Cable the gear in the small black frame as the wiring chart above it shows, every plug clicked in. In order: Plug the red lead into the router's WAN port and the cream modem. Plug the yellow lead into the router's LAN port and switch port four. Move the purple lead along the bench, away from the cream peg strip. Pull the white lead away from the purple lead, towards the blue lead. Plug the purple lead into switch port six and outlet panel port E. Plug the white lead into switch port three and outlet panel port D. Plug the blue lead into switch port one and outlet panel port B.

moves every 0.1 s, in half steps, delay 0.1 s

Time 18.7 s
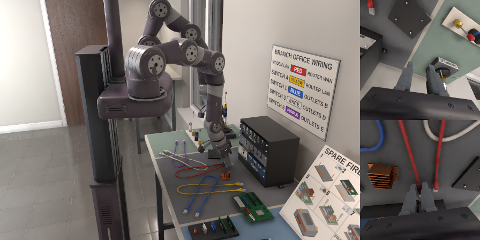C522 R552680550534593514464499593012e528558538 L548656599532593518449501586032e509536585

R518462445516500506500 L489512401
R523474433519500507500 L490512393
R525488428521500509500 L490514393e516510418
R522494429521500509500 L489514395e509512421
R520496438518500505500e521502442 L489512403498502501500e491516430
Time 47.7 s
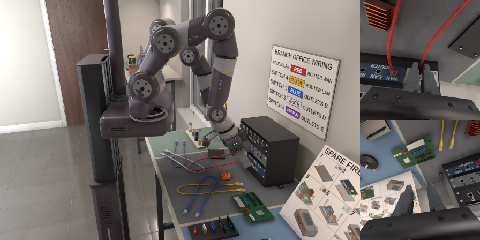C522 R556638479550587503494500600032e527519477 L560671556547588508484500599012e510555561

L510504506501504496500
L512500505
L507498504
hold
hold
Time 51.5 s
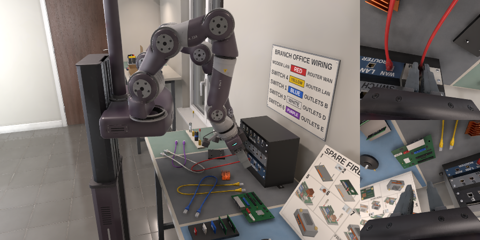C522 R556638479550587503494500600032e527519477 L567671557537592510475500597012e521553560

hold
L501500502500500500500
L499502504
hold
L497502503
L495502504
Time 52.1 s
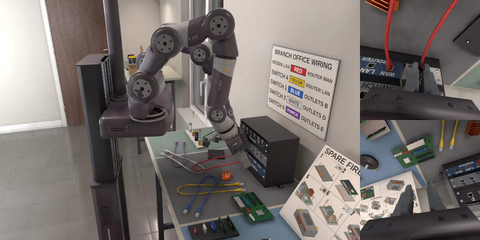C522 R556638479550587503494500600032e527519477 L567671557537592510475500597012e521553560

L494502502
L490502503
L488502501
hold
hold
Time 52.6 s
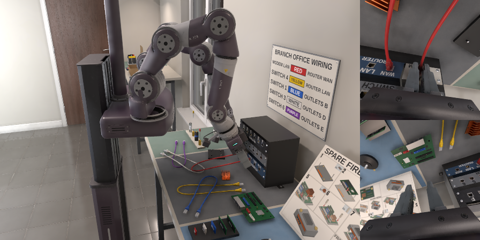C522 R557638480550587503494500600032e527519477 L567671557538592510475500597012e520553560

R496498501 L496498501500500500500
hold
hold
hold
L498498501
hold
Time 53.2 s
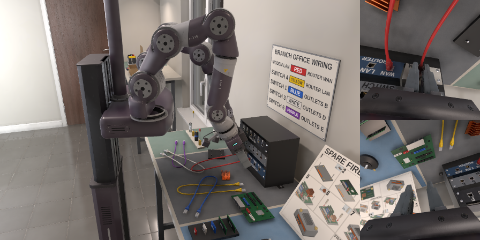C522 R556638480550587503494500600032e527519477 L567671557538592510475500597012e520554560

hold
hold
L498498501500500500510
hold
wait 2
R497502505 L494494502
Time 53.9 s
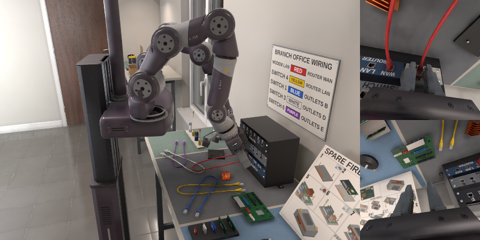C522 R556638479550587503494500600032e527519477 L567671557538592510475500597022e521553560

R494514516501502502500 L481478499
R490528532500502506500 L472458497
R488542547500504508500 L472444496
R487554558500506508500 L474438497
R489558563498504509500 L475438499501502502500
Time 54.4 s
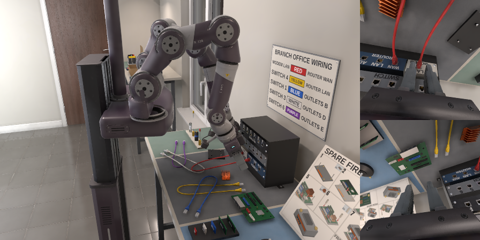C522 R555646487546589502496500600032e531524484 L562662556538592510475500597022e516546560

R487560564499504511500 L475444501501506502500
R487556558501504510500 L476470503501510502500
R488548551500504508500 L479498506501514502500
R491536540500504506500 L483514507501514504500
R493524527501502504500 L485518506499512504500
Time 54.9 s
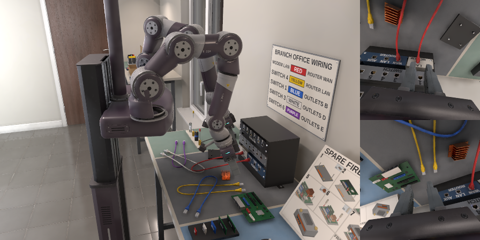C522 R552661502538593499501501600032e536538503 L556654557537593507483500599022e510536562

R496512514
hold
hold
hold
hold
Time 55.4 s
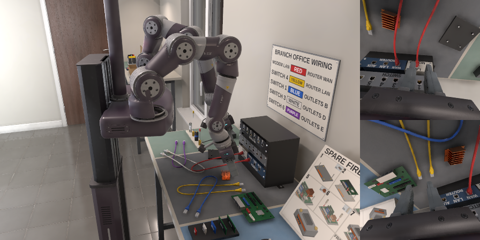C522 R551663505537593500501500600032e537541507 L555656557536593505487500599022e510538563

R500502500 L498500501
R502518499500498500500
R504538499
R503550497500496500500
R503554497500494500500
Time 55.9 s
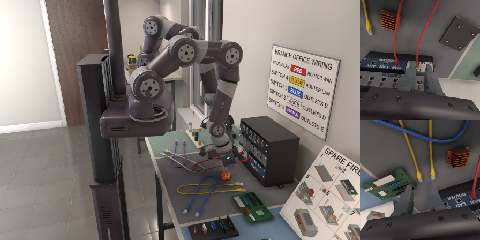C522 R552669505536593500500500600032e538546506 L555656557536593505487500599022e510538563

R504546499
R504536499
R500518500500498500500
R498504499
hold
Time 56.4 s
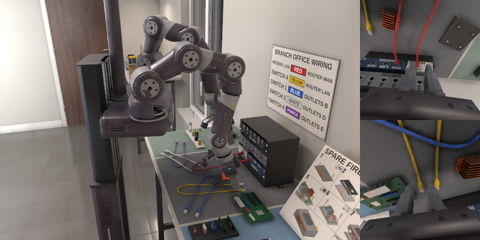C522 R554679504536593501497500600032e541557505 L555656557536593505487500599022e510538563

R498498501
R498498501499500498496
R501502502
R501508502
R501510502
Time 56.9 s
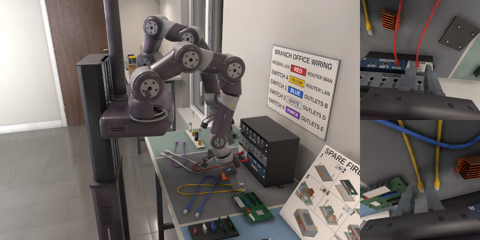C522 R554680505537593501497500600028e541557506 L555656557536593505487500599022e510538563

R501510502
R501508502500502500500
R501508502
R502508501
R504506501
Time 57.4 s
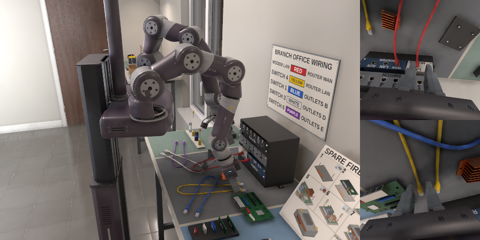C522 R554683505537593501498500600028e541560506 L555656557536593505487500599022e510538563

R504504501
R504504499
R504504499
R504502501
R504502501
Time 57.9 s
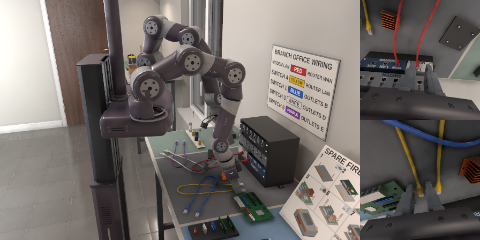C522 R556684505537593501498500600028e541562506 L555656557536593505487500599022e510538563

R504504499
R504504499
R498498501
hold
hold
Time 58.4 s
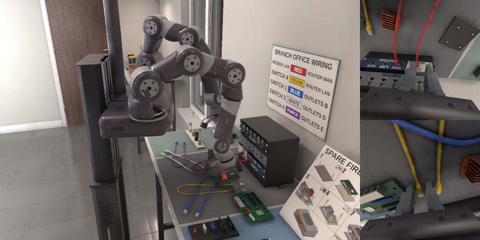C522 R557685505537593501498500600028e541562505 L555656557536593505487500599022e510538563

hold
hold
hold
hold
R498498501500500500472
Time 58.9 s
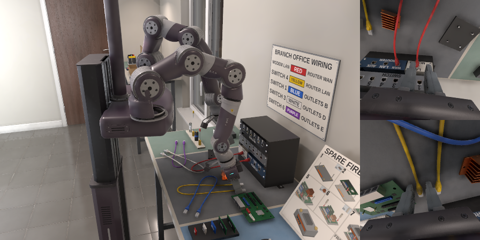C522 R557685505537593501498500600028e541562506 L555656557536593505487500599022e510538563

hold
hold
hold
R498496499
R498486499
R498478501
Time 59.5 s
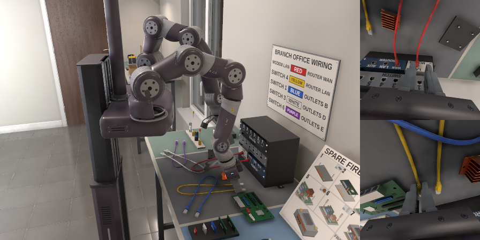C522 R557684505537593501498500600012e541562506 L555656557536593505487500599022e510538563

R498484501
hold
R500498500
hold
hold
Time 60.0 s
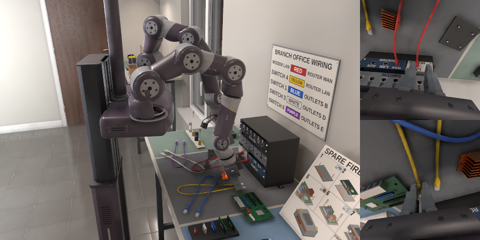C522 R557682505537593501498500600012e541559505 L555656557536593505487500599022e510538563

hold
R487476489504500499500 L489504474499496504510
R474458474510500499500 L478512446498492509500
R457464450516500499500 L469516419498492509500
R441482431523500502500 L466516402498496507500
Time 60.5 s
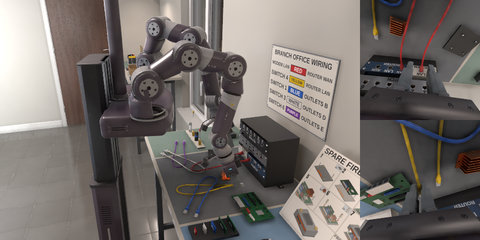C522 R553676501537593505497496600012e541555501 L552658550532595505483500599032e512538558

R434492427527500501500 L466512393499504502500
R435496431527500501500 L468512393499512498500
R448498448521500500500 L469508397500518494500
R461498465515500500500 L471506404500522492500e469516442
R479498485 L479504425498520492500e475514455
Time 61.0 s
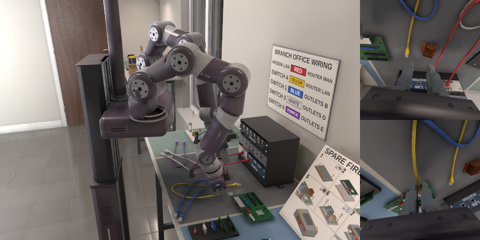C522 R539675483536590525497474597012e537557464 L544662521533594504492499600032e508542538

R493498498502500499500 L485504448498514494500
L492500473499508496500
hold
hold
L498498501498500501500
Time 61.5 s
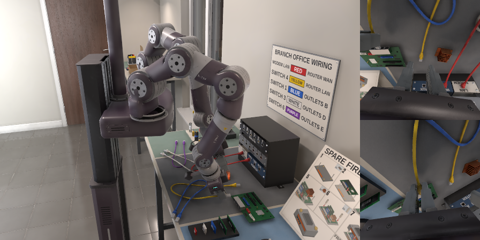C522 R537675482537589527497472596012e535558457 L542662512537593501500499600032e504544531

hold
L501502504
L512520507500496500500
L523540508500494500500
L527554507498494501500
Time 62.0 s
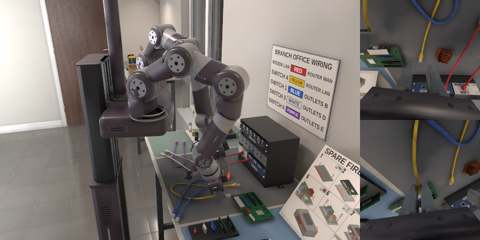C522 R537675482537589526497473596012e535558457 L544666512536593501499500600032e505546531

L525558507498494501500
L516554506499496498500
L505544503499498498500
L499524502
hold
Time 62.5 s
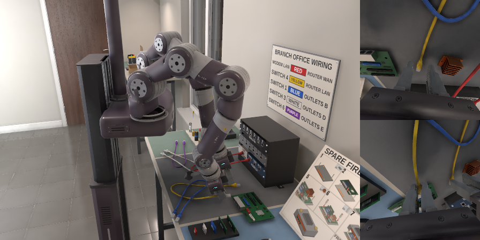C522 R537675482537589526497473596012e535558457 L548680513536593502494500600032e510560531

hold
hold
L499500502
L498504501
L500508500
L501510502
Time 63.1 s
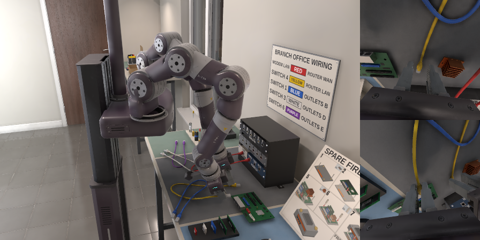C522 R537675482537589527497472596012e535558457 L549681513536593502495500600032e510562531

L501508502
L500508500
L501508502
L502506501
L504504501
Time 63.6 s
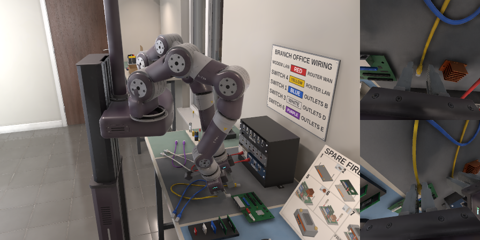C522 R537675482537589527497472596012e535558457 L549684513536593502495500600032e510565531

L505504503
L503504503
L503502503
L505502503
L505504503
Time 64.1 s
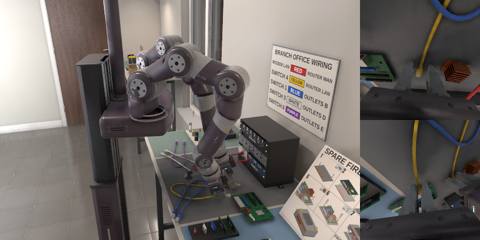C522 R537675482537589527497472596012e535558457 L551685513536593502495500600032e511567531

L503504503
L503502503
L499498502
hold
L498498501
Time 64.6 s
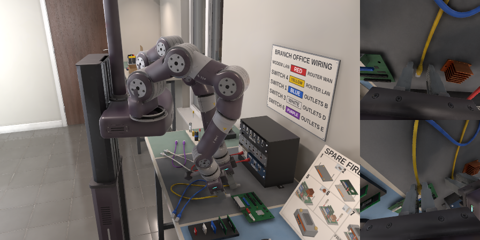C522 R537675482537589527497472596012e535558457 L552685513536593502495500600032e512567531

hold
hold
hold
hold
L499498502499500498468
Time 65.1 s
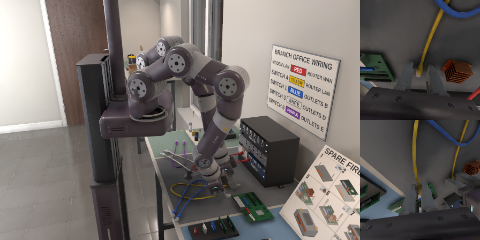C522 R537675482537589527497472596012e535558457 L552685513536593502495500600032e512567531

hold
L498498501500500500500
hold
L498496501
L499486502
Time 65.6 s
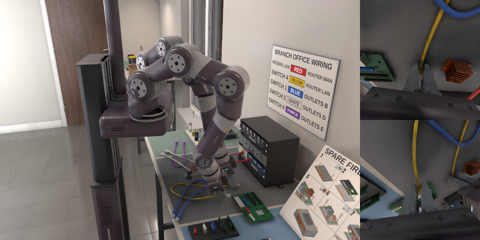C522 R537675482537589527497472596012e535558457 L552685513537593502495500600012e512567531

L497478503
L497484503
hold
hold
hold
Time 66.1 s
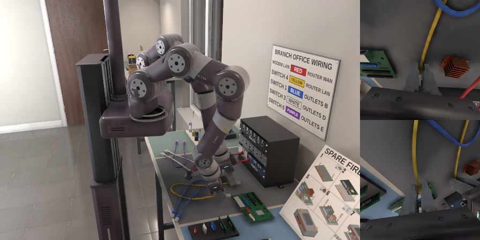C522 R537675482537589527497472596012e535558457 L551682513537593502495500600012e511564531

hold
L515478517501498496500
L530456533502496493500
L532438553502494491500
R501496504498500501500 L523428573501494489500
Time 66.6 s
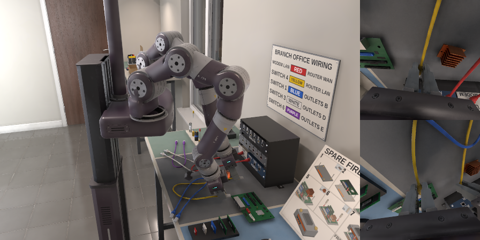C522 R537675482537589527497472596012e535558457 L556677518539592503493500600012e512561534

R514492513490502501500 L501428585502492491500
R532486524479502500500 L481436593502490493500
R550478536468502499500 L474440599502488491500
R559472548465502495500 L473444601502486493500
R554466559473500485500 L472446599503484495500
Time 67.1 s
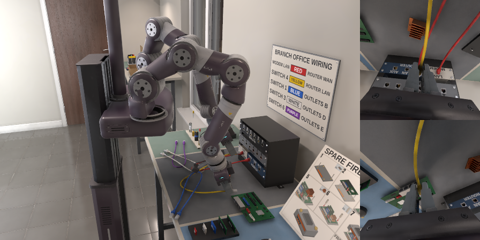C522 R547671489538592508499492600012e540550484 L553657543547588507484501599012e504542554

R546464566482494474500 L469442596501482498500
R535460571493488469500 L462434579501486504500
R527456582500484471500 L455430563500492508500
R524454593502480485500 L461440544500496508500
R520458594499480504500 L469458530500498508500
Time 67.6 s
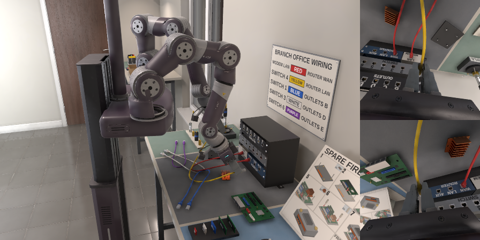C522 R556661508556582506489500599012e536547506 L544642561544589511475501597012e495528565

R515466583497482519500 L483476515
R510478564496486528500e486466516 Le513486496
R513496544497490526500
R517514531497492519500
R517530516498496513500
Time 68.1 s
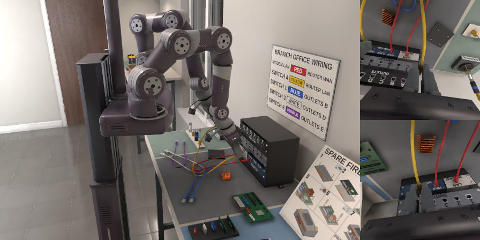C522 R560656527540591510476500597012e530535517 L542638564541590511474500597012e495521567

R517536510 L496498501
R516536506
R513530502
R506518500
hold
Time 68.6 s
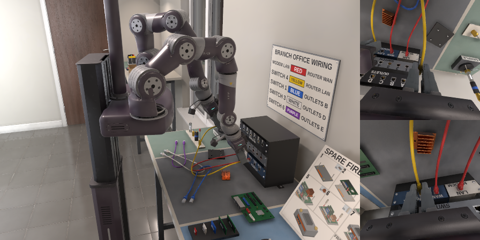C522 R565665530536593509475500597012e534543519 L542638564541590511474500597012e494521567

hold
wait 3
R499498498
hold
hold
hold
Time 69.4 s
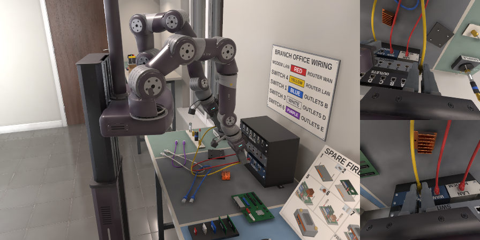C522 R565666529536593509475500597012e534544518 L542638564541590511474500597012e495521567

R502504499501496496500
R506510500504492493500
R506512500504490491500
R507512502504490491500
R507512502504492491500
R507510502504492491500
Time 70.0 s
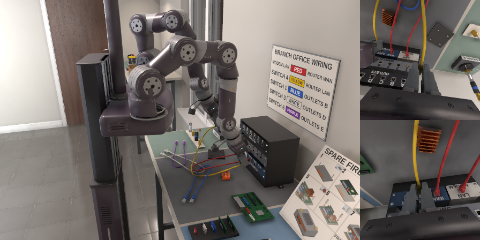C522 R567668530541590514469499595012e535548517 L542638564541590511474500597012e495521567

R509510502504492491500
R509508502502494491500
R511504501501496496500
R513500502501498498500
R509498502
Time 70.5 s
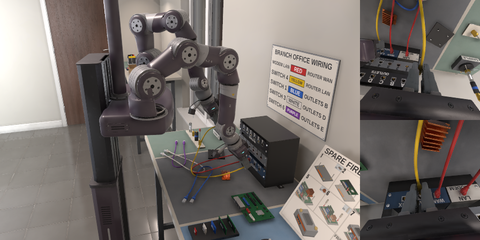C522 R570671530546587519463500593012e537553516 L542638564541590511474500597012e495521567

hold
hold
hold
R500498500
R502498501
R502498501
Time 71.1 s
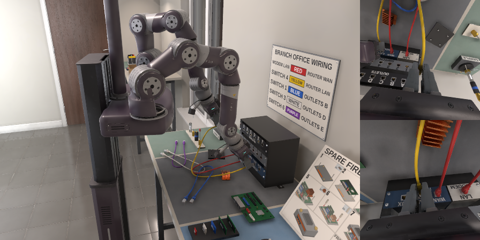C522 R571671530547586519463499593012e537553516 L542638564541590511474500597012e495521567

R502498499
R501500498
R503500497
R503502495
hold
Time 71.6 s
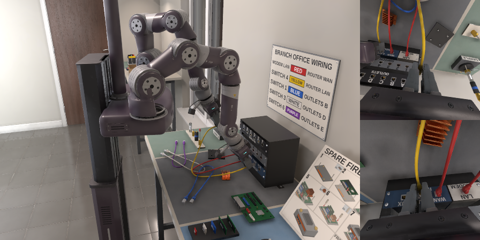C522 R572671530546586519463499593012e537553515 L541638564541590511474500597012e495521567

R501500496
R501500498497504503500
R498498501494512510500
R497496503494516516500
R497494503495516518500
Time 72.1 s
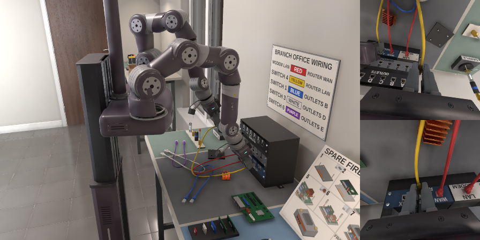C522 R572671530543589514468500595012e537551517 L541638564541590511474500597012e495521567

R497494503496512514500
hold
R496498501501502502500
hold
hold
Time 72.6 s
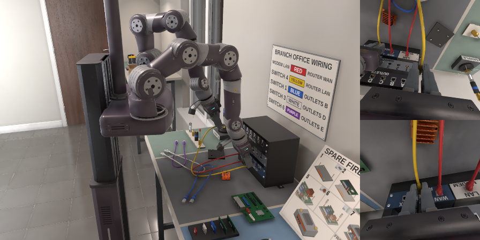C522 R572671531537593510475500597012e537550518 L542638564541590511474500597012e495521567

hold
R502498499
R506498500
R509498502
R509498504
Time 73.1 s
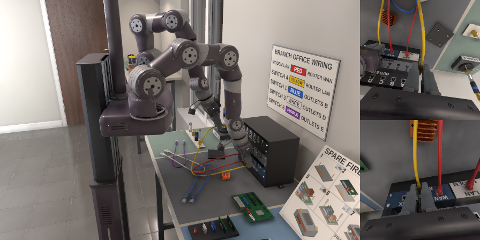C522 R573670531536593510475500597012e537550518 L542638564541590511474500597012e495521567

R509498502
R509498502
R509498502
R509498502
R511498501
